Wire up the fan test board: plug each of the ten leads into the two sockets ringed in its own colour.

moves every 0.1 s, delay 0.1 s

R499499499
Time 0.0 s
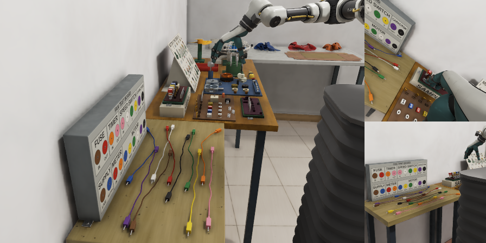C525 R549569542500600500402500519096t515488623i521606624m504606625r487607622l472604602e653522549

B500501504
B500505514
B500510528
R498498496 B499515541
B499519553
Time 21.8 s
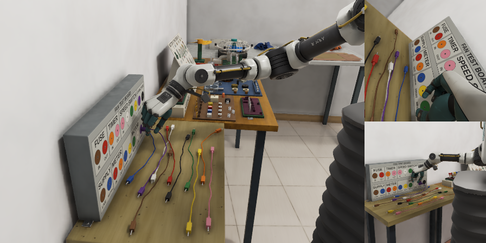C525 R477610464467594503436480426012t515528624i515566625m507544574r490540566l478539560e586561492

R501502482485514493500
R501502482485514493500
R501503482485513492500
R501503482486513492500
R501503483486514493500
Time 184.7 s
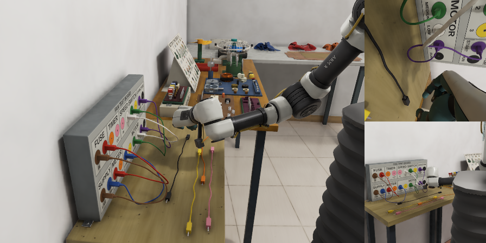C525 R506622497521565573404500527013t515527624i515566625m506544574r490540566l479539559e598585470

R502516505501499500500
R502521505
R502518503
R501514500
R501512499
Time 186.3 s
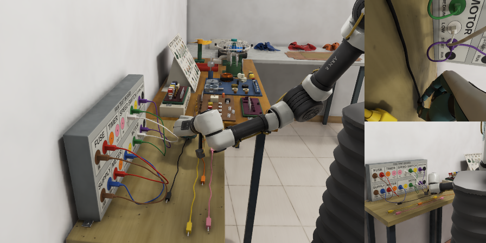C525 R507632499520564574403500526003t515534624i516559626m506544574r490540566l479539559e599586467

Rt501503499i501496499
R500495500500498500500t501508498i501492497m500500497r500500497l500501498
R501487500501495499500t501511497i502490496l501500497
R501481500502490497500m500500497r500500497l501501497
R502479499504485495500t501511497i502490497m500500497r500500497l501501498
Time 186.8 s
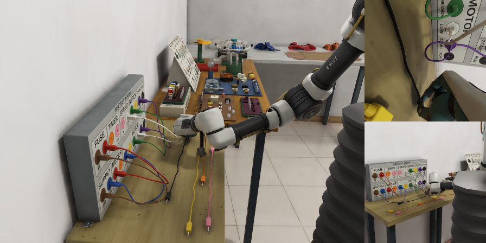C525 R507629499516563576402501520001t515535624i517557625m507544571r490540563l479539557e601585471

R502483499504481493500i501490497m500500497r500500497l500500498
R502488500505480492500m500500497r500500497l500500498
R500492502504479492500m500500497r500500497l500500498
R499495503504479493500
R498494504503479493500m500500497r500501498l500501498
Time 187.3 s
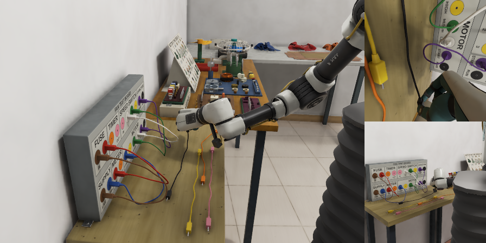C525 R506624500498557582401513489001t515535624i516557625m507544567r490540559l479540553e607579482

R497494504503479493500
R495493504503479492500m500500497r500501498l500501498
R494494504503479492500
R492494503504480493500
R491495503504479493500m500501499r499502499
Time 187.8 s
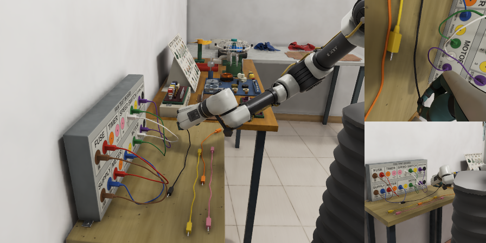C525 R503622502477554581413526458001t515535624i516557625m507544563r490541556l478541551e608568495

R490495502504479493500
R489495502504479493500
R487495502504479493500
R486495501504479493500
R485496501504479494500
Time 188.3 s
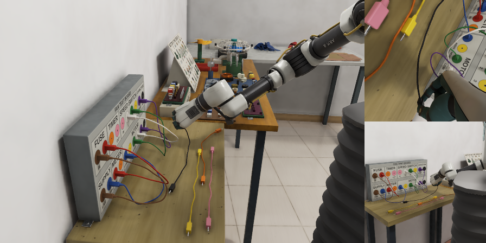C525 R497620504456553573436538434001t515535624i516557625m507545562r490543556l478541551e605557502

R485496501505479494500
R484496501504479495500
R485496501504479495500
R484496500503481495500
R484497500503482495500
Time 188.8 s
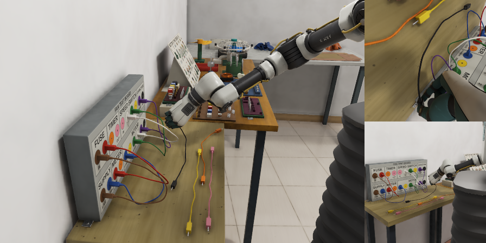C525 R489619504439553559464547420001t515535624i516557625m507545562r490543556l478541551e599552504

R482497499503484496500
R481498499502485497500
R480499496501487498500
R481499493500489498500
R486500492499492498500
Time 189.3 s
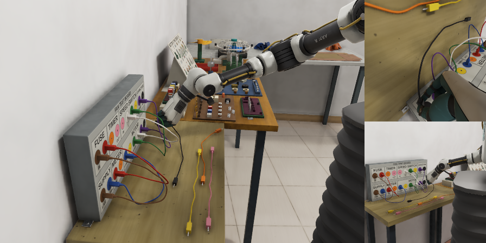C525 R479619503429555545485550415001t515535624i516557625m507545562r490543556l478541551e591556498

hold
Ri502488496
R501498499
hold
hold
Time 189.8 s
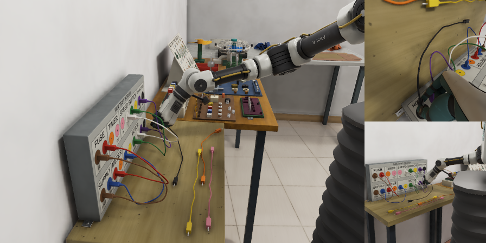C525 R477620502428556542489550414001t515535624i516557625m507545562r490543556l478541551e589557496

R498497499
R494497499
R493497499
R494498499
R495498499
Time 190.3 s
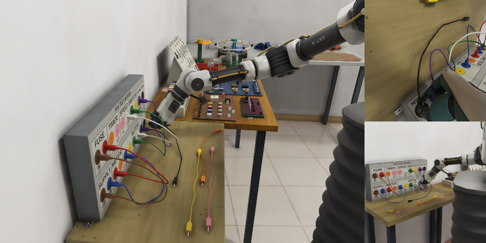C525 R474619502428556542489550414001t515535624i516557625m507545562r490543556l478541551e587559494

R495498499
hold
R499498499
hold
hold
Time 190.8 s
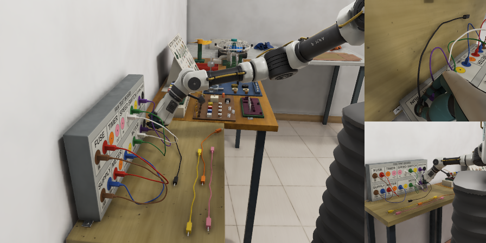C525 R473619502429556542489550414001t516535624i516557625m507545562r490543556l478541551e585560492

R500498500500499500500t501519493i503482492m500500501r500500501l500500501
R499498500500498499500t503528488i505473487
R497497502500497498500t503529487i506472486
R494496502500496497500r500500499l501500500
R492496503500495497500
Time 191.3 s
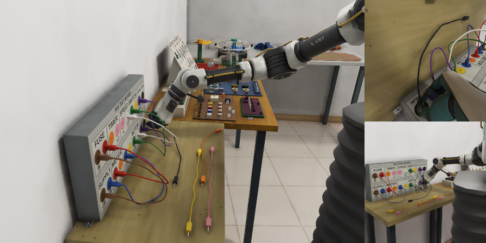C525 R473619503429558539493550414000t516536624i516557625m507545563r490543557l478541552e583560491

R490496502500494497500l500500499
R490496503500494498500
R490495503500495498500
R489496503500496498500
R487496503500496499500
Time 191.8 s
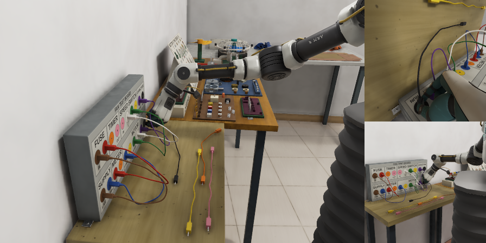C525 R471619503429562533503549413000t518537623i516557625m507545563r490542556l478541551e577559487

R486496504500497499500
R487496504500497499500
hold
hold
hold
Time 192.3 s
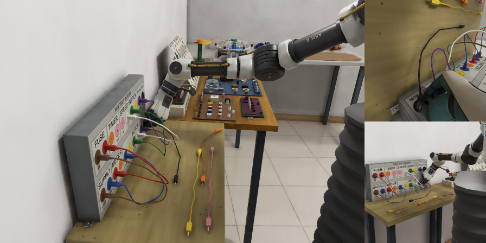C525 R469619503429565529509548413000t520540622i516560626m507545563r490542556l478541551e571558483

R498497500
R505498497
R506499496
hold
hold
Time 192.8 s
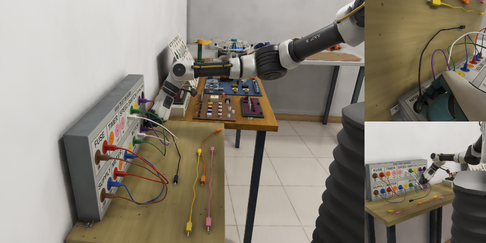C525 R470619503428563529508549413000t519538623i516559626m507545563r490542556l478541551e576558487

R503498497
hold
hold
R502498498t499523490i505473487r500500501l501500501
Rt498510496i503486494m500500502r500500503l501499503
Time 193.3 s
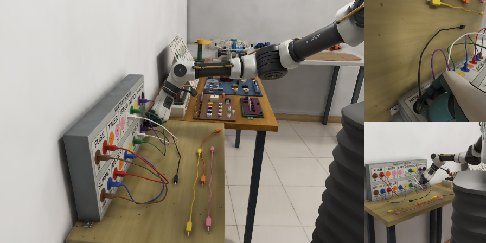C525 R470619503428563530507549413000t519538623i516558626m507545563r490542556l478541551e576558487

Rt497495500i500502499m499500506r500498508l501498507
R504497498t497490501i499507500m500499506r500499505l500499505
R509492500500501499500t496490501i498508500m500499504
R514487501499503498500i499506500m500500502r500500502l500500502
R522486500497506494500t499498500i500502500m500500502
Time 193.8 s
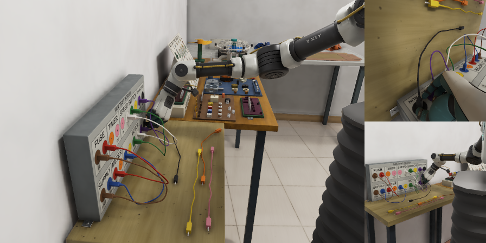C525 R473617503430564530507549413013t515527624i515566625m507544570r490541563l478540557e579557491

R527489498495508489500t500501500m500500502r500500502
R529493499494510485500m500500502r500500502l501500501
R528496501494511483500m500500502
R526498502493512483500r500499501
R525499501493512483500
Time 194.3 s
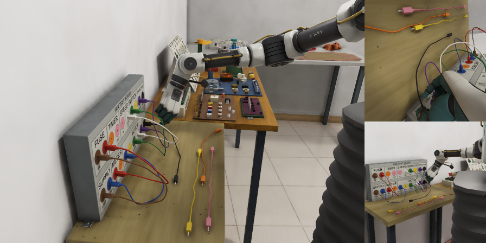C525 R485616503451580533502539408012t515528624i515567625m507544573r490541566l479540559e583549498

R524499499493512483500m500499501
R525499495492512483500
R526499491492512484500
R526499487493513484500
R526500483493513485500
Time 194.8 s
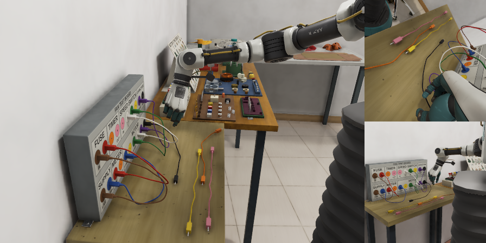C525 R498617500480594529492528404012t515528624i515566625m507543574r490540566l479540559e583547500

R525501480492514485500
R524502476492514486500
R522502474492515486500
R519503471492516488500
R516504469491517489500
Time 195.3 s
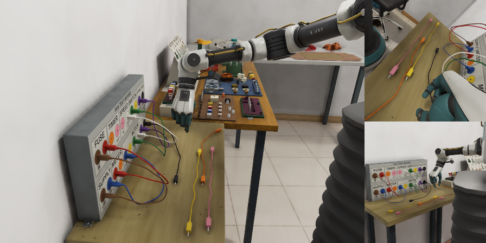C525 R509619489507598518475519405012t515528624i515566625m507543574r490540566l479540559e585546501

R514505466491518490500
R511505466490518491500
R509504466490518493500
R507504467490518494500
R505504467491518495500
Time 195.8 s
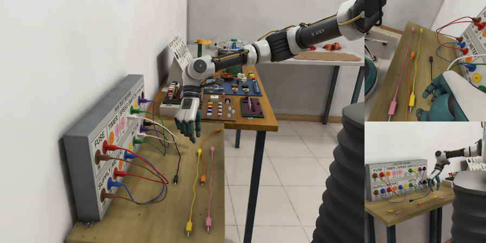C525 R514621473523597498450510414012t515528624i515566625m507543574r490540566l479540559e588547502

R503504468491519495500
R502504470491519496500
R500503473491520497500
R499502476491520498500
R498501478491520498500
